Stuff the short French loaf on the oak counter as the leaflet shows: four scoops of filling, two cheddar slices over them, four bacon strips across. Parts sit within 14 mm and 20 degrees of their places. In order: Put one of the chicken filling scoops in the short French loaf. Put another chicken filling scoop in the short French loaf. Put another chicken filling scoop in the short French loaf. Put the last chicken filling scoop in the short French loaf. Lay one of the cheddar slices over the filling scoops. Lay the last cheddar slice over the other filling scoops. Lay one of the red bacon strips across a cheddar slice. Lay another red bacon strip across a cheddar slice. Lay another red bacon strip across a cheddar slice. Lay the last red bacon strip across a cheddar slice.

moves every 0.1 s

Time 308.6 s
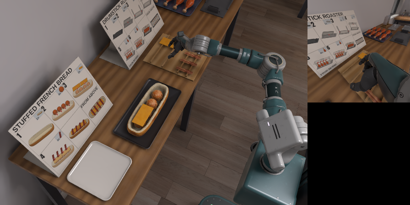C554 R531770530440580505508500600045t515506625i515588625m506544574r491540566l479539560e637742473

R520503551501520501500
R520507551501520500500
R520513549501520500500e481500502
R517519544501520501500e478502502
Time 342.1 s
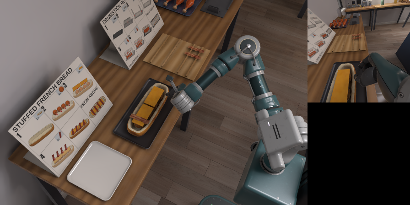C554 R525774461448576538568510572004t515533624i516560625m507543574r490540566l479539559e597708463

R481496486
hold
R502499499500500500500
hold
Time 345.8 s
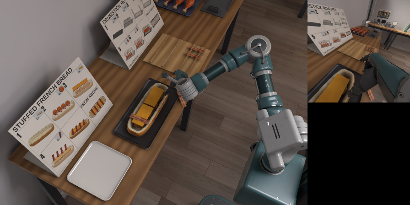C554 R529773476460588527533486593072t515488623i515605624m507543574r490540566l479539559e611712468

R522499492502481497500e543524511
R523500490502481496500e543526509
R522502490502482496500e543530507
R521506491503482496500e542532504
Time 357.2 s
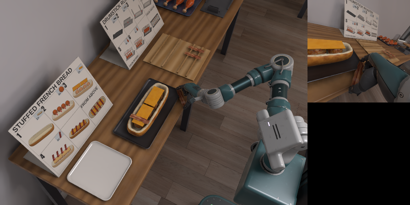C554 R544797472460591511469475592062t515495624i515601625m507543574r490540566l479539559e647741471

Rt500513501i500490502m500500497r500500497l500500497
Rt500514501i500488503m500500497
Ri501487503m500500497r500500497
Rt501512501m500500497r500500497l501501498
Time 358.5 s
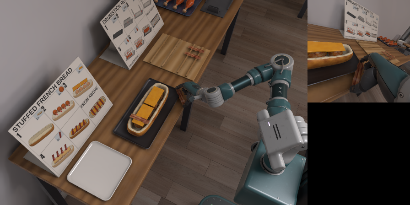C554 R542794473460591511469475592058t514498624i515598626m507544564r490541557l479541552e646740471

R485474502499496499500
R483471500498491497500i499491502r499501499l500501499
R481469496498487495500
R477467491497484494500
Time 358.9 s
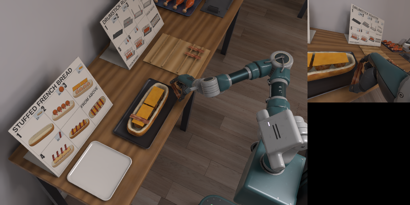C554 R535783473463593504458479588058t516499625i514599626m507545563r490542556l478542551e643737472

R472470485497483494500
R468476482498483494500
R466485479498483494500
R465492477498483494500
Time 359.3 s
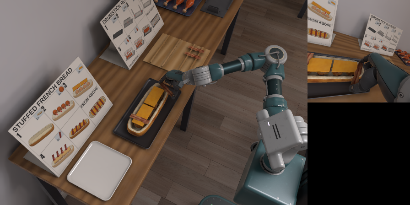C554 R522773466473596493436487576058t516499625i514599626m507545563r490542556l478542551e632730473

R465497475499482494500
R464500474500482493500
R466503473500483493500t499512501i501490502r500501500e460487496
R469507473500484494500e463490495
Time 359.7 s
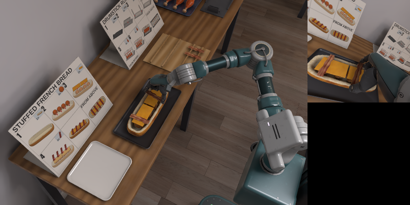C554 R508773456486598486418496557058t516499625i514599626m507545563r490542556l478542551e615724472

R478509477500487496500e471495495
R486510481500492498500
R493508488500497499500
R497504493500499500500
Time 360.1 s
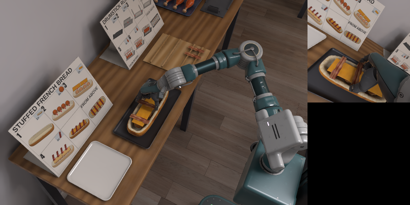C554 R500777448492598485411500546057t515500625i515599626m507545563r490543556l478542551e605722470

R499501496
hold
hold
R501500499
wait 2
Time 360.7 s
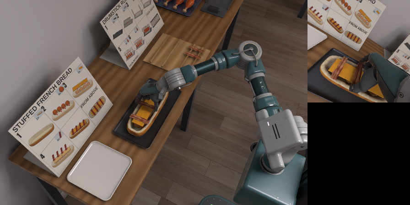C554 R500778448492598484411500545057t515500625i515599626m507545563r490543556l478542551e605722470

R500504496500501500500
R499508494500503500500
R498513494501503500500
R499513495501503500500
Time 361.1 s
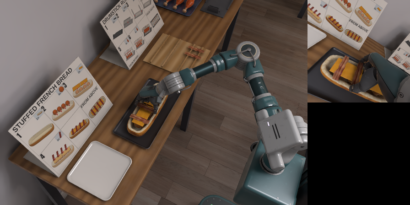C554 R500781446491598485412500548057t515500625i515599626m507545563r490543556l478542551e603723470

R500510496
R501506498
hold
hold
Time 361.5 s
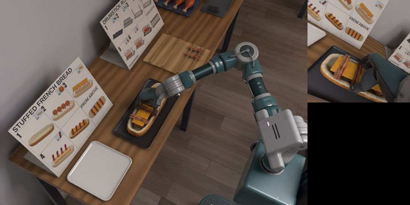C554 R499784446491599485413500549057t515500625i515599626m507545563r490543556l478542551e602724470

hold
Rt500506500i500495501
Rt500499500i500499500
Ri500501500
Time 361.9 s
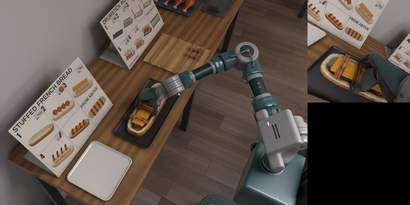C554 R499784446491599485413500549059t515498624i515600625m507545563r490543556l478542551e602724470

Rt500499501i500501500
Rt500499501i500502500
Rt500498500i500502499
Rt500491498i500503499m500499504r500500503l500498503
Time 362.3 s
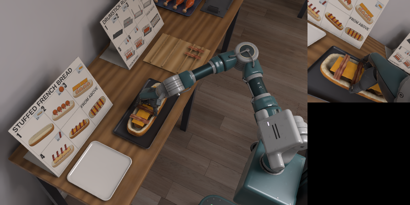C554 R499784446491599485413500549063t515495625i515602625m507545563r490543556l478542551e602724470

R500500498t501490497i501505498m500498507r500499504
Rm500499509r500498507l501498506
Rt500498500i500503499l501500504
Rm499501504r500501503l501500502
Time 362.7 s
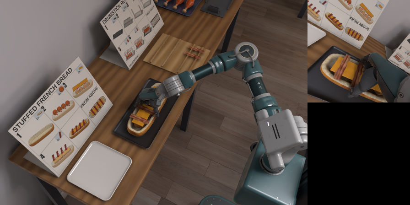C554 R499784446491599485413500549072t515486622i516603625m507543572r490541562l478540556e602724470

Rt500502501r500500502l500500502
Rm500500502r500500502
Rr500499503
R501499499r500499501l500500501
R501498499r500499501
Rl501500501
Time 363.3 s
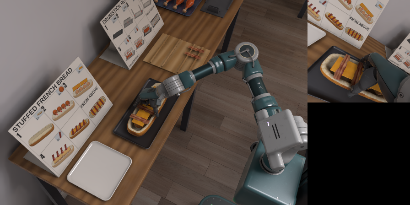C554 R499784446491599485413500549072t515488623i515606624m506543574r490540566l478540559e602724470

hold
Rl501499501
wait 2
R501492499t500505501i500495501
R502484501500501500500t500511502i500489502
R507477507499504501500t500511501i500488501
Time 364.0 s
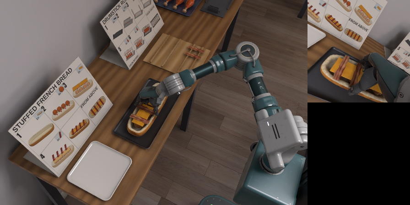C554 R500781446491599485413500550063t515493624i515598626m506543574r490540566l479539560e603723470

R513475515497509502500t500513500i500492499
R523479527496514503500t500510499
R530485535495517503500t500511500i500494499e539503506
R533491539495519504500t500512500i500489500
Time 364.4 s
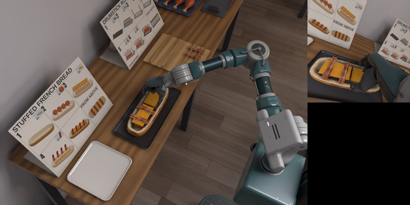C554 R508773457484597482424500564044t515507624i515589625m506543574r490540566l479539560e615723472

R533495539496519504500t500512500i500487500
R533499540496519504500t500510500i500488500
R533499540496519505500t500499500i500499500
R534500540497519505500t500503499i500495499m500500499r500501499l500500499
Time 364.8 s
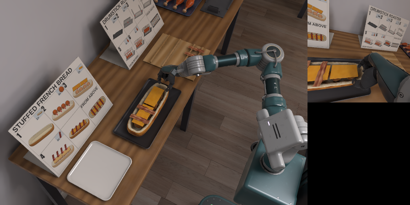C554 R522772474472594482444500583026t515519624i515575625m506543574r490540566l479539560e632729473

R534500539497519505500t500501500i500496500m499500500r500501500l500501500
R533500539497520506500t500504500
R533500539498520506500t500500501i500501500
R534500539499519506500t500505499i500495499m500500499r500500499l500500499
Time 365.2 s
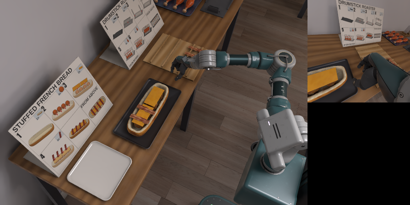C554 R534772489461591486466500594023t515520624i515572625m506543574r490541566l479540560e646736471

R534499539499519506500t500501500i500499500m501500500r500499500l500499500
R533500539499519506500t500503499i500498500
R533500539500519506500t500506499i500494499m500500499r500500498l500500499
R533501539501520506500t500501500i500499500m500501501r500501500l501500500
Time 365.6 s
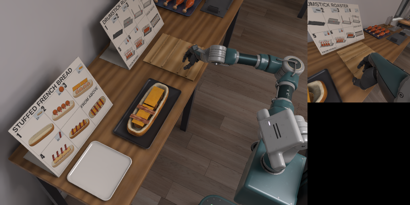C554 R550772508450587498496500600018t515524624i515569625m507543574r490540566l479539559e656742467

R533501539501520507500t500504500i500496500m500500499r500500499l500500499
R532504538501519507500t500497501i500504501m500500501r500500501l500500501
R532507538501519506500e512509493
R531513536502519506500r500500501e509509494
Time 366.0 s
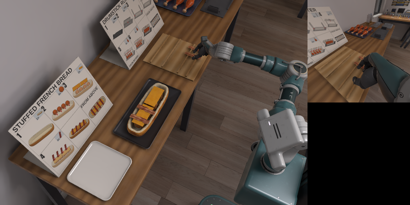C554 R563774525444581514524500597018t515524624i515570625m506543574r490540566l478539559e662745464

R529517533503519506500e507506495
R523520526502515505500e504503497
R516519517502510503500e502501499
R508514509501505501500e500502499
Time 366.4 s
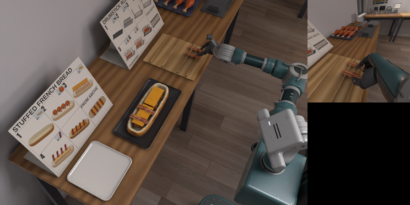C554 R573780537442577527543500590019t515523624i515571625m506543574r490540566l478539560e664747463

R504507503
R501501500
R501500499
hold
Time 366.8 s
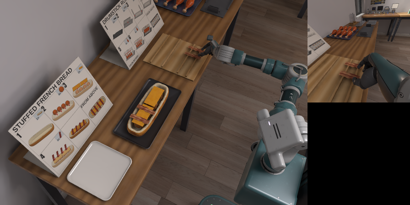C554 R574784539443577529546500589019t515523624i515571625m506543574r490540566l478539560e664747463

hold
R496503500
R491507503
R484514506500501500500
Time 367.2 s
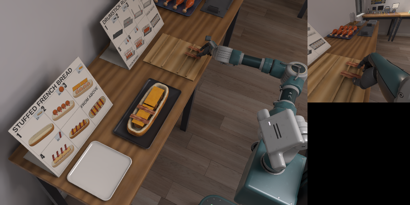C554 R572786540443577529546500589019t515523624i515571625m506543574r490540566l478539560e662746464

R480519508
R483520507
R490517504
R496511501
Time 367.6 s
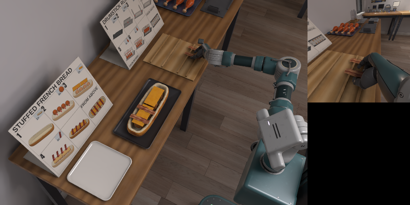C554 R565794543443577530546500589019t515523624i515571625m506543574r490540566l478539560e654743468

R499506499
R500502499
hold
Rt499499500
hold
Rt499503500i499497500
Rt500509500i500492500
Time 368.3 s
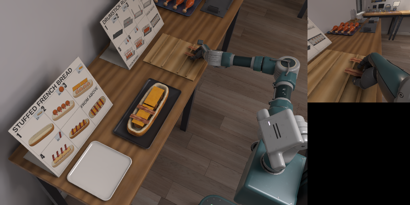C554 R565795543443577530546500589019t515523624i515571625m506543574r490540566l478539560e653743468

Rt500502500i500498500
Rt500506499i501494499m500500499r500500498l501500499
R500498498t500505499i501494499m500500497r500500497l501500497
R500492498t500506499i500494499r500500497
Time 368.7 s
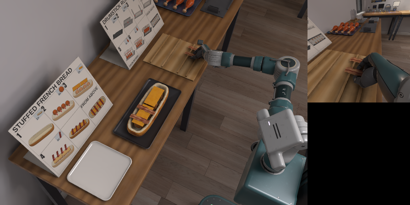C554 R565795543443577530546500589009t516529624i516564625m506543573r490540565l479539558e653743469

R499484497m500500497r500500497l500500497
R498472493501501501500m500500497r500500497
R495464488501501502500t500505499i500496499m500500497l500501498
R487462478502500503500i501495499m500500497r500501498
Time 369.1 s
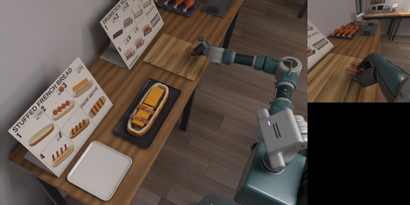C554 R564785541442576531547500588008t515530624i515564625m507543569r490540561l479539555e655743468

R479466467502499503500t500506499l500501498
R474476457502500503500i501494499m500501498r500501498
R472485453502500503500t501507498i501493498m500501498l500501498
R471494451502500504500t501508498i501491498m500501497r500501498l500501498
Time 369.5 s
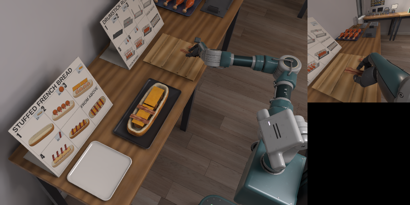C554 R554774525439572533547499588008t515531624i516563625m507544566r490541559l478541553e652741469

R470497451502500504500t501509497i501491497r500501498
R471499451501500503500t500510497i501490497m500501498
R470499451501500503500t501511497i502489497r499501498l500500499e469487507
R471500451502500504500m500500499
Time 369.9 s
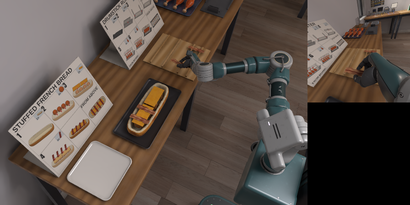C554 R541774506435568535547500588008t515531624i516563625m507545564r490542557l478541552e641737472

R470499451502500504500
R471500451502499503500
R470500451502499503500
R471500451502500503500e450491499
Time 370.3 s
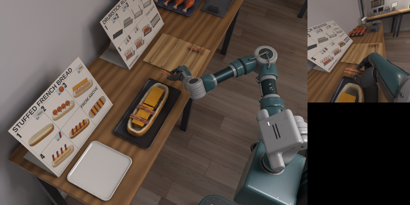C554 R528773486432563537547499588007t515532624i516563625m507545563r490543556l478541551e623732474

R471501450501500504500e447490495
R471502451501500504500
R472504453502500503500
R477505461502500502500e453495486
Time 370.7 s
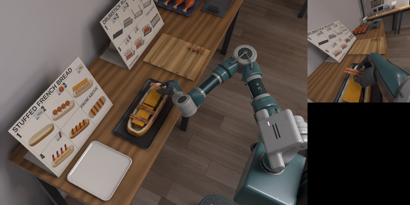C554 R515774466429559538547500588007t515532624i516563625m507545563r490543556l478541551e600730471

R483505471501500502500e466490487
R490503483e480493491
R495501491
hold
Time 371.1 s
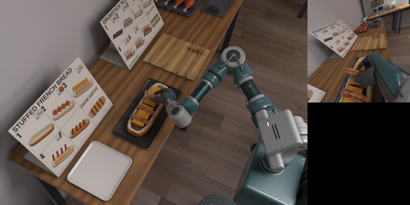C554 R509776458428557539547500588007t515532624i516563625m507545563r490543556l478541551e590727467

R500500498
hold
hold
R498504499
R496509500500501500500
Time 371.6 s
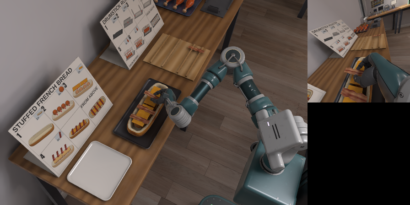C554 R509777458428557539547500588007t515532624i516563625m507545563r490543556l478541551e589727467

R496513501500502500500
R497513500500502500500
R499510499
R500505499
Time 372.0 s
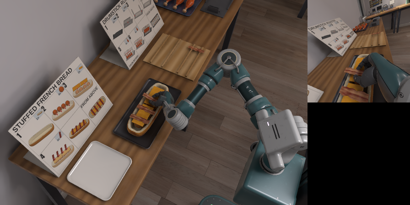C554 R507782458429557540549500587007t515532624i516563625m507545563r490543556l478541551e586730466

R501502499
hold
Rt503511497
hold
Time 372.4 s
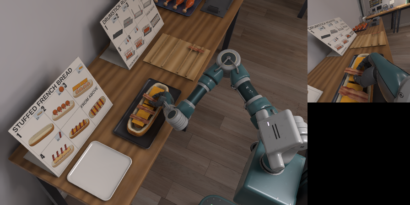C554 R508783459429557540549500587007t516532624i516563625m507545563r490543556l478541551e586730466

Rt501508498i500492497
Rt499503499i500497499
Rt498500500i500501500
Rt499499500i501501500
